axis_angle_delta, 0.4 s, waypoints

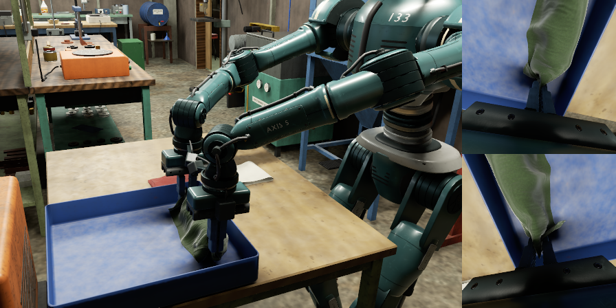R 579 -76 50, 5 -1 -100, 100 -5 5, 13. L 595 126 49, 5 0 -100, -100 7 -5, 4. Base. Camera 891 757 518, -43 -83 -37, -89 45 2

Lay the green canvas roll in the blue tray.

right position: 0.7 -0.2 -0.5; rotation: -0.39 -0.92 -0.07 1.5; gripper: 0.8
left position: 0.7 0.0 -0.4; rotation: -0.17 -0.98 0.05 1.7; gripper: 0.0
base: 0.0 0.0 0.0
